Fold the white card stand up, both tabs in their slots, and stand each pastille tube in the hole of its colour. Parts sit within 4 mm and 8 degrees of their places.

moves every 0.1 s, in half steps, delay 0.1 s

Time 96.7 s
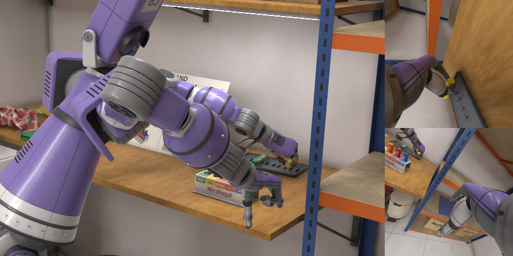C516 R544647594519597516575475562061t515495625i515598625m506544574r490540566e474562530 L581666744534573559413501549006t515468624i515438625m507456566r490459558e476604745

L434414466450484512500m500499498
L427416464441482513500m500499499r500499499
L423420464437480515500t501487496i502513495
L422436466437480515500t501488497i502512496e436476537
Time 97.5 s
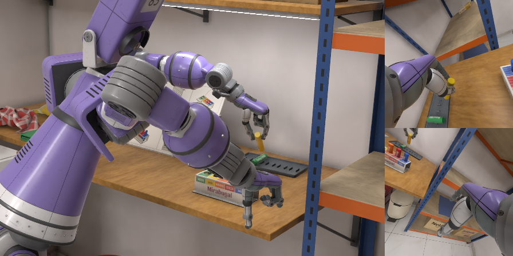C516 R544647594519597516575475562061t515495625i515598625m506544574r490540566e474562530 L552639727513599495403514519007t516469624i515438625m507455563r490457556e452591761

L418500465435480514500i502514496
L421500463437480515500
L423502462439480515500
L435504462450484510500
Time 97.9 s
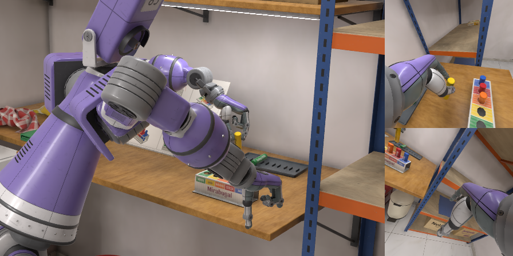C516 R544647594519597516575475562061t515495625i515598625m506544574r490540566e475562530 L535638718508588454400509499007t516468624i515438626m507455563r490457556e436595765

L446510457460488508500t501488497i502513496e451508505
L458514455475492506500t501489497i502512496
L473514455485496504500i502511496
L485512463t501490497
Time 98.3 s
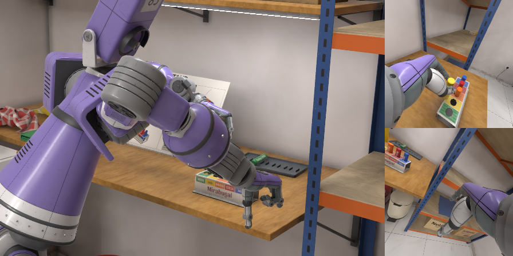C516 R544647594519597516575475562061t515495625i515598625m506544574r490540566e474562530 L524639709509573432401501488007t516469624i515438626m507455563r490457556e426598767

L493510477
L498506488t501487496i502513496
Lt501484495i502515495
L500500498t501483495i502516495
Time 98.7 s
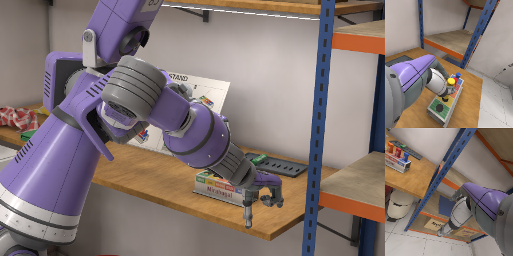C516 R544647594519597516575475562061t515495625i515598625m506544574r490540566e474562530 L522641704509571430401500488007t516469624i516438625m507455563r490457556e426598766

hold
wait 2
Lt501486496i502515495
Lt501487496i502514496
Lt501488496i502513496
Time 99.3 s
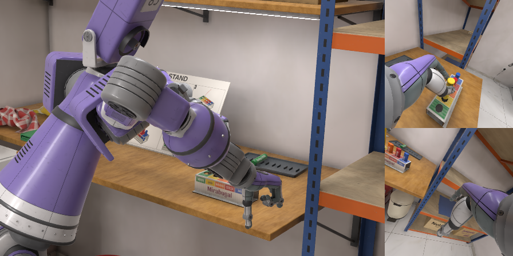C516 R544647594519597515575475562061t515495625i515598625m506544574r490540566e474562530 L522641703509571430401500488007t515468624i515438625m507455563r490457556e426598766

Li502512496
Lt501489497
L500502500
L498506500t501487496i502513496
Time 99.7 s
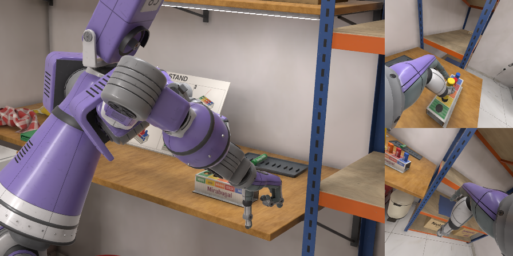C516 R544647594519597516575475562061t515495625i515598625m506544574r490540566e474562530 L522641703509571430401500488007t515468624i515438625m507455563r490457556e426598766

L498510500t502486496i502514496
L498514500t502485496
L500518500
L500522500t501487496
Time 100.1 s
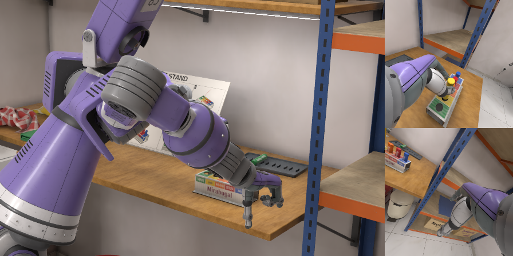C516 R544647594519597516575475562061t515495625i515598625m506544574r490540566e474562530 L522643703509571430401500488007t515468624i515438626m507455563r490457556e426599766

L500528500t501488497i502513496
L500536500t501490497i502511496
L500544500
L500546500t501491497i502510497
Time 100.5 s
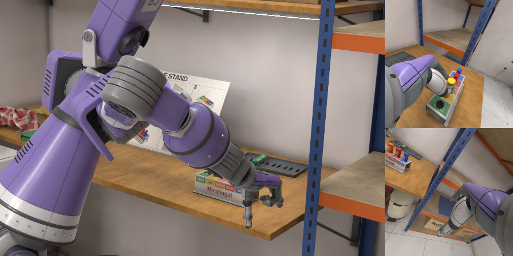C516 R544647594519597516575475562061t515495625i515598625m506544574r490540566e474562530 L522648703509571430401500488007t515469624i515438626m507455563r490457556e427601766

L500542502t501488497i501511497
L500530502t502485496i502514496
L500514500t502484495i503516495
Lt502486496i503515495
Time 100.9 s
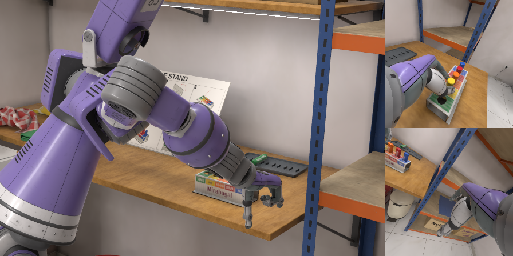C516 R544647594519597515575475562061t515495625i515598625m506544574r490540566e474562530 L522657703509571430401500488007t515468624i515438626m507455563r490457556e428604766

L500500500t501487496i502514495
Lt501488497i501513496
Li501512496
Lt501494498i501506498
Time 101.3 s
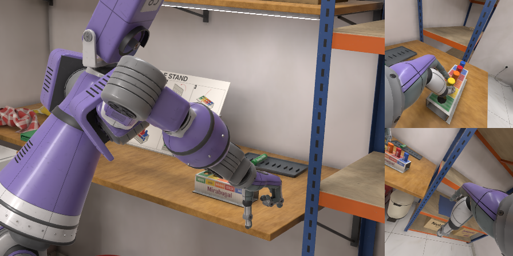C516 R544647594519597515575475562061t515495625i515598625m506544574r490540566e474562530 L522657703509571430401500488007t516468624i516438625m507455563r490457556e428604766

Lt500499500i501500500
Lt500501500i501499500
Lt500501500i500499500
Lt500502500i500498500
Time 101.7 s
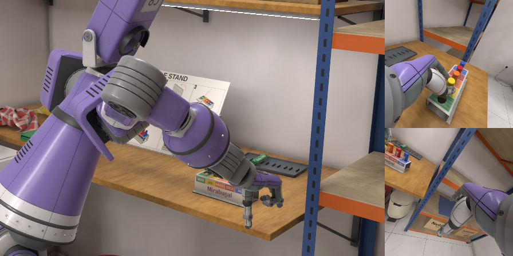C516 R544647594519597516575475562061t515495625i515598625m506544574r490540566e474562530 L521657703509571430401500488010t516470625i516436626m507455563r490457556e428604766

Lt500503500i500498500
Lt500504500i500497500
Lm500501504r500501504
Li499498500m500502507r500503506
Lm500502507r500503507
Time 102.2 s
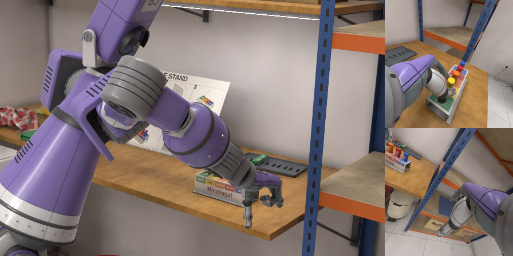C516 R544647594519597516575475562061t515495625i515598625m506544574r490540566e474562530 L521657703509571430401500488015t515474625i516433626m507456564r490457557e428604766

Li499500500m500500506r500501505
Lr500500504
L500496500m500500502
L500488500m499500502
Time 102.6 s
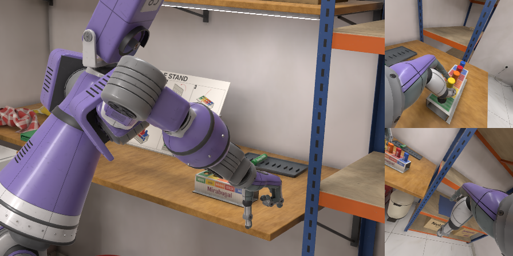C516 R544647594519597516575475562061t515495625i515598625m506544574r490540566e474562530 L521657703509571430401500488015t515474625i515432626m507457572r490460564e428604766

L502472502502500500500r500500501
L501458504504502499500e498480502
L506450511510504498500m500499501e502470502
L515452523521508495500e508472501
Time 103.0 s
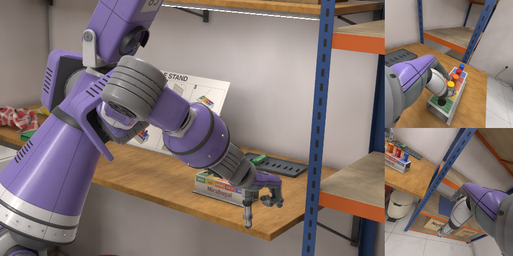C516 R544647594519597515575475562061t515495625i515598625m506544574r490540566e474562530 L522652704509572431401501488015t515474625i515432626m506457574r490460566e427602766

L524458538536512491500
L533472552548516489500
L538484558556520488500t499500500
L541488563563522487500
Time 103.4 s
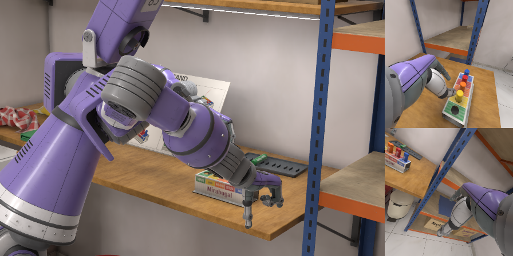C516 R544647594519597515575475562061t515495625i515598625m506544574r490540566e474562530 L526644712508585448400508497015t516474625i515432626m506456574r490460566e430597766

L543490565565522486500
L541494565563520485500
L539498565561520485500
L539502563561520485500e523486495
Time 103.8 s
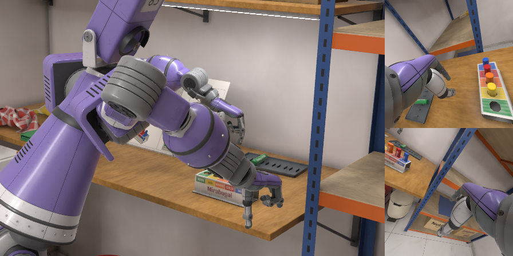C516 R544647594519597515575475562061t515495625i515598625m506544574r490540566e474562530 L535643727512599489403514518015t515474625i515432626m506456574r490460566e436593765

L540516567561520487500e525494494
L542534571557518487500e525504494
L543556577552518488500
L544572580550518488500
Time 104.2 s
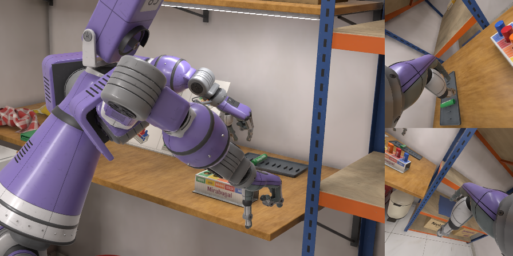C516 R544647594519597515575475562061t515495625i515598625m506544574r490540566e474561530 L543646742522593528408511537015t515474625i515432626m506456574r490460566e442592764

L543576575546516489500
L538574567542514490500
L529558551531510493500
L519540535521506495500
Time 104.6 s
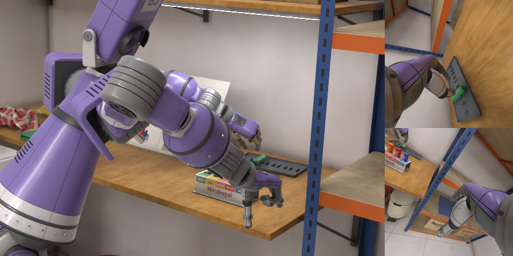C516 R544647594519597515575475562061t515495625i515598625m506544574r490540566e475562530 L553660759534577554413503550015t515474625i515432626m506456574r490460566e447599763

L511522520511504496500
hold
hold
hold
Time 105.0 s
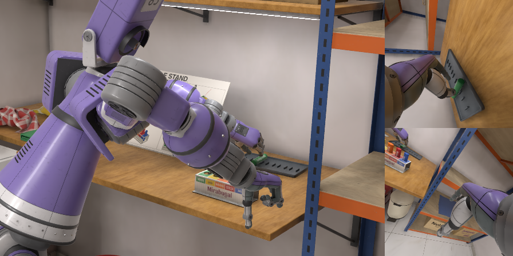C516 R544647594519597515575475562061t515495625i515598625m506544574r490540566e474562530 L556665764537571560415500553015t515474625i515432626m506456574r490460566e449603761

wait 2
L502508502
L504518503
L505528505
L505530505
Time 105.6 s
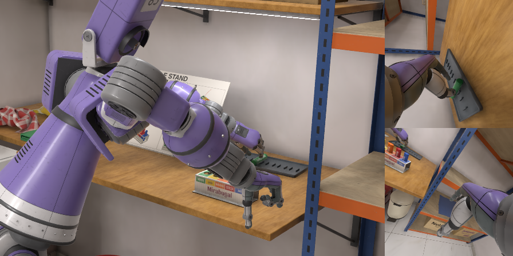C516 R544647594519597516575475562061t515495625i515598625m506544574r490540566e474562530 L556667764537571560415500553015t515474625i515432626m506456574r490460566e450605761

L503530507
L503522505
L502514502
hold
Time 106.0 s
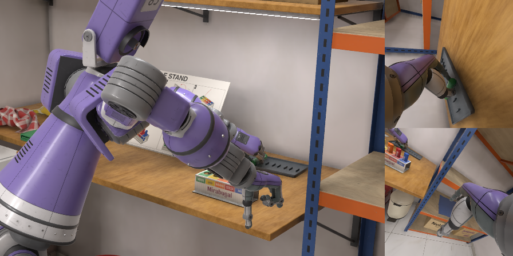C516 R544647594519597516575475562061t515495625i515598625m506544574r490540566e475562530 L557673766537571560415500553015t515474625i515432626m506456574r490460566e451608760

hold
hold
Lt500494500i500506500
hold
Lt500494500i500507500
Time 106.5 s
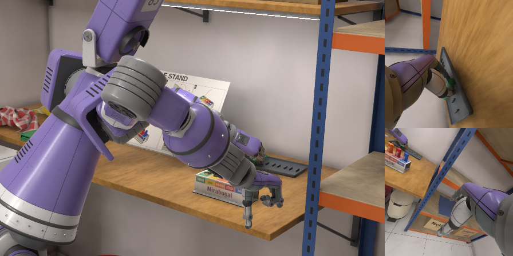C516 R544647594519597515575475562061t515495625i515598625m506544574r490540566e474562530 L557673766538571560415500553011t515472625i515435626m506456574r490460566e451608760

Lt501497499i501504499
Lt501491497i501509497m500500498r500500498
Lt501487496i502513496m500500497r500500497
Li502512496m500500497r500500497
Lt501485495i502514495m500500497r500500497
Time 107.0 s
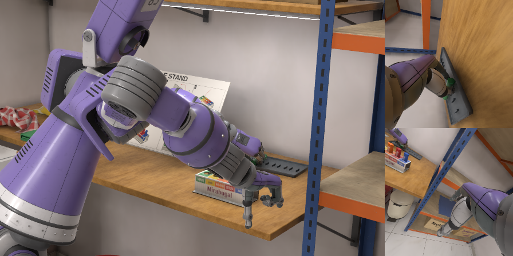C516 R544647594519597515575475562061t515495625i515598625m506544574r490540566e474562530 L557673766537571560415500553007t515469624i515438625m506456572r490460564e451608760

L498496500m500500497r500500497
L499490496m500500497r500500497
L495478491t502485495i503515495m500500497r500500497
L490462484496498501500t502484495m500500497r500499497e491472509
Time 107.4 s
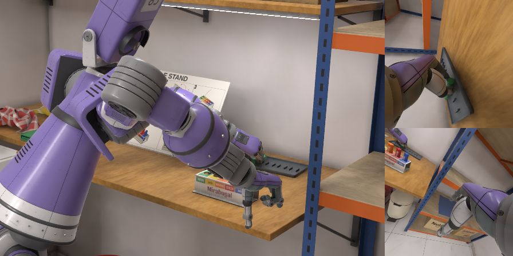C516 R544647594519597515575475562061t515495625i515598625m506544574r490540566e474562530 L557672765537571560415500553007t515469624i515438625m506456569r490460560e451608760

L481444477488494502500i503516494m500500497e486458512
L473430467475490506500m500500497r500499498
L464420458462488508500m500500497r500499498
L457414451450484512500
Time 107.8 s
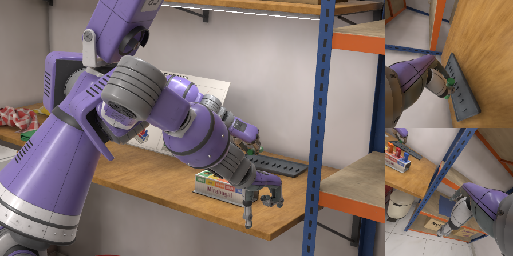C516 R544647594519597516575475562061t515495625i515598625m506544574r490540566e474562530 L552660759533579552413504548007t515469624i516439625m506456565r490459557e448601762

L454418446441480513500
L452418444437478515500m500499499r500499500
L450434446437480517500
L450450446435480516500
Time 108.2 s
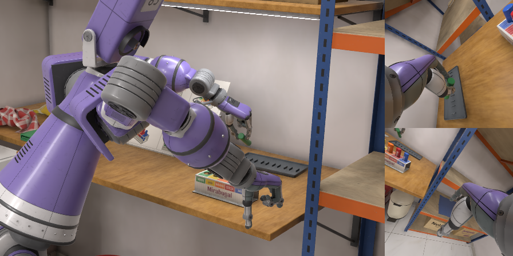C516 R544647594519597516575475562061t515495625i515598625m506544574r490540566e474562530 L542644747520596520406513532007t515469624i516439625m506455563r490458556e440592765

L452470446437480515500
L450482446437478515500
L448492445435478514500
L449496448437478515500e457510503
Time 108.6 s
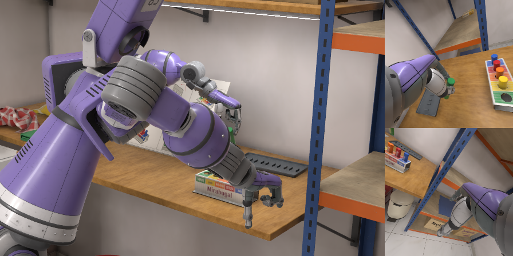C516 R544647594519597516575475562061t515495625i515598625m506544574r490540566e474562530 L531638734510597479402513512007t515469624i516439625m506455563r490457556e431591766

L451500448439480515500e453510503
L451500448441482513500e453512501
L456504447450484510500
L462510446460486508500
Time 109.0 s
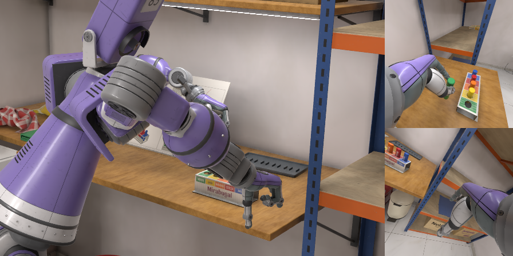C516 R544647594519597516575475562061t515495625i515598625m506544574r490540566e474562530 L521638722508581442400505494007t515469624i516439625m506455563r490457556e422594767

L472514447475492506500
L481514455487496504500
L487512464
L492510474498500500500
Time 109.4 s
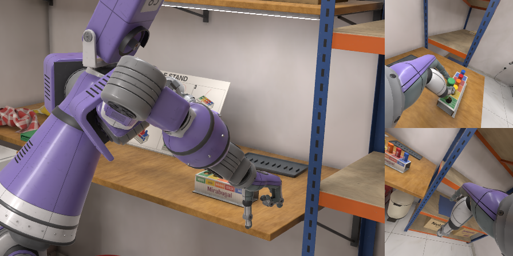C516 R544647594519597516575475562061t515495625i515598625m506544574r490540566e474562530 L516640711509571430401500488007t515469624i516439625m506455563r490457556e417596766

L496506485
hold
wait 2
Lt503483495
hold
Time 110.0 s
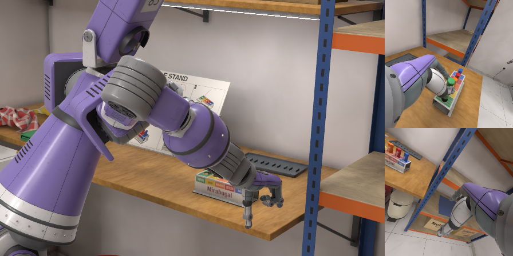C516 R544647594519597515575475562061t515495625i515598625m506544574r490540566e474562530 L515641709509571430401500488007t515469624i516439625m506455563r490457556e417596766

hold
hold
L500504500
L500508500502500500500
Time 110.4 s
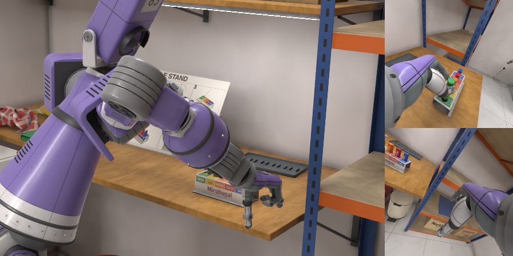C516 R544647594519597515575475562061t515495625i515598625m506544574r490540566e474562530 L515641709509571430401500488007t516469624i516439625m506455563r490457556e417596766

L500514500
L500518500502500500500
L500520502502500500500
L500522502
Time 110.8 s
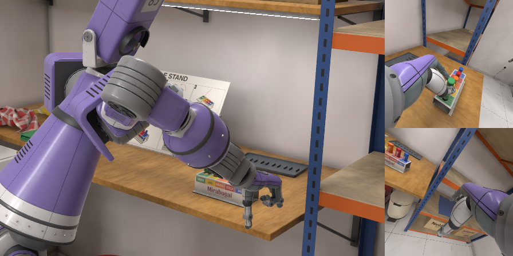C516 R544647594519597516575475562061t515495625i515598625m506544574r490540566e474562530 L515644709508572431401500488007t516469624i516439625m506455563r490457556e418597766

L500532500
L500542500
L500546500
L500546500
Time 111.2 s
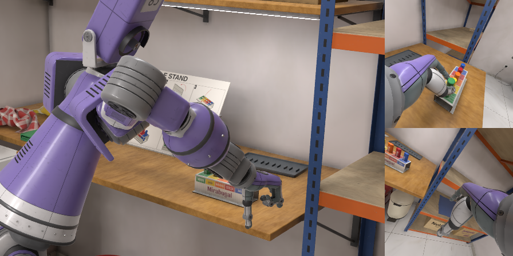C516 R544647594519597515575475562061t515495625i515598625m506544574r490540566e474562530 L515650709508572431401500488007t516469624i516439625m506455563r490457556e419599766

L500534500
L500520500
L500508500
hold
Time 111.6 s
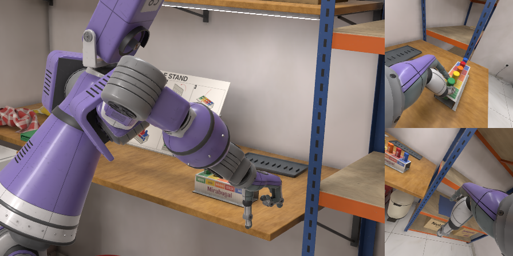C516 R544647594519597515575475562061t515495625i515598625m506544574r490540566e474562530 L515657709508572431401500488007t516469624i516439625m506455563r490457556e421601766

hold
Lt501487496i501511496
Lt500496499i500504499
Lt500501500i500499500
Lt500501500
Lt500502500i500499500
Lt500502500i500498500
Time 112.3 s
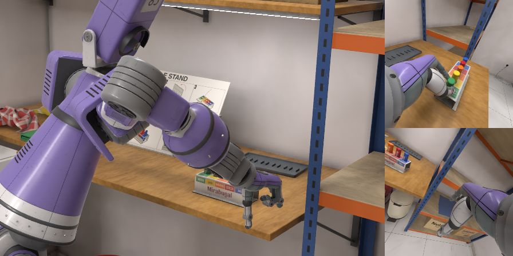C516 R544647594519597516575475562061t515495625i515598625m506544574r490540566e474562530 L515657709508572431401500488010t516471624i516437625m506455563r490457556e421601766

Lt500503500i500497500
Lm500500501
Li500498500m500501505r500502505
Lt499501500i499499500m500501506r500503506
Li499499500m500500506r500502506
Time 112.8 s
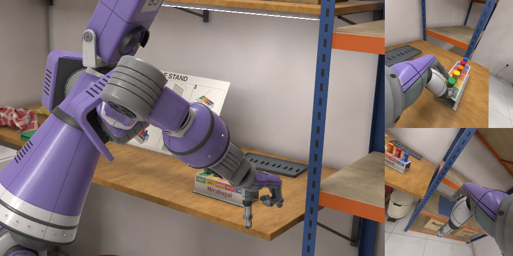C516 R544647594519597516575475562061t515495625i515598625m506544574r490540566e474562530 L515657709508572431401500488014t516474624i516433625m506456566r490459559e421601766

Li499499500m500499504r500500505
L500498500m500500502r500500504
L500492500m500500502
L500480500m500500502
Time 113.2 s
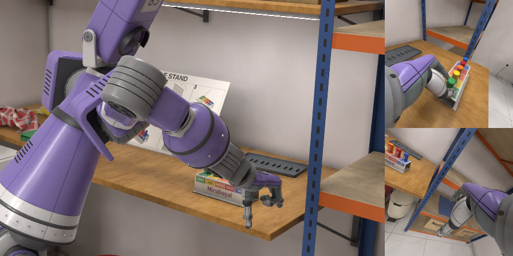C516 R544647594519597516575475562061t515495625i515598625m506544574r490540566e474562530 L515657709508572431401500488015t515474624i515432625m506455571r490460565e421601766

L499464504e492484501
L499450508m500500502e490476500
L499440522e478478501
L496438538
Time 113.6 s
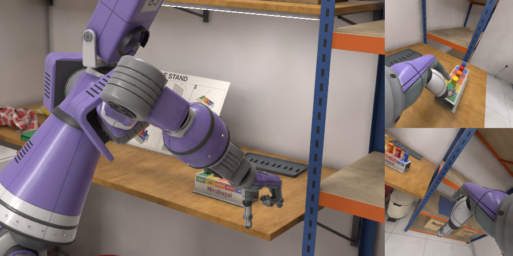C516 R544647594519597516575475562061t515495625i515598625m506544574r490540566e474562530 L515649710508572431401500488015t515474624i515432625m507456573r490460566e419598766

L493442558m500501501
L491448569
L491454571
L492464564
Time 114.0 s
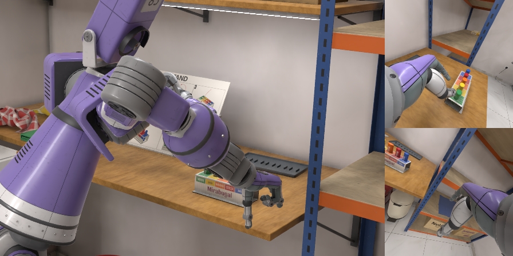C516 R544647594519597516575475562061t515495625i515598625m506544574r490540566e474562530 L513637722509572431401500488015t515474624i515432625m507457574r490460566e413596766

L495472548
L497484532
L500492514
hold
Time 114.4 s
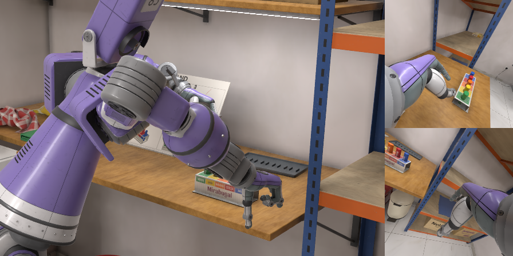C516 R544647594519597516575475562061t515495625i515598625m506544574r490540566e474562530 L512632731509572431401500488015t515474624i515432625m507457574r490460566e410595765

hold
hold
hold
hold
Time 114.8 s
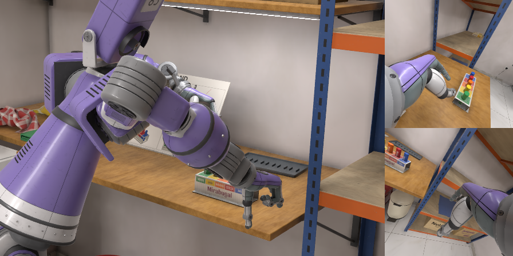C516 R544647594519597516575475562061t515495625i515598625m506544574r490540566e474562530 L512632731508572431401500488015t515474624i515432625m507457574r490460566e410595766

hold
hold
hold
hold
